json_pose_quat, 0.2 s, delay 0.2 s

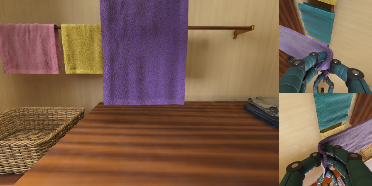R 569 -109 1236, 71 61 -37, -46 0 -89, 0, tips 0 -7 146, 12 5 147, -12 4 147. L 566 84 1238, 70 -62 -36, 46 0 89, 0, tips 0 6 146, 12 -5 147, -12 -5 148. Base. Head 0 12. Camera 191 0 976, 98 0 -21, 0 -100 0
{"right": {"position": [0.569, -0.109, 1.236], "rotation": [0.542, -0.690, 0.455, -0.154], "gripper": 0.000, "thumb": [0.000, -0.007, 0.146], "index": [0.012, 0.005, 0.147], "middle": [-0.012, 0.004, 0.147]}, "left": {"position": [0.566, 0.084, 1.238], "rotation": [0.547, 0.692, 0.447, 0.149], "gripper": 0.000, "thumb": [0.000, 0.006, 0.146], "index": [0.012, -0.005, 0.147], "middle": [-0.012, -0.005, 0.148]}, "base": [0.000, 0.000, 0.000], "head": [0.002, 0.210]}

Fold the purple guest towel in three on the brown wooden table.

{"right": {"position": [0.569, -0.109, 1.235], "thumb": [0.000, 0.019, 0.130], "index": [0.012, -0.015, 0.136], "middle": [-0.012, -0.016, 0.135]}, "left": {"rotation": [0.547, 0.693, 0.447, 0.148], "thumb": [0.000, -0.021, 0.129], "index": [0.012, 0.017, 0.135], "middle": [-0.012, 0.019, 0.135]}}
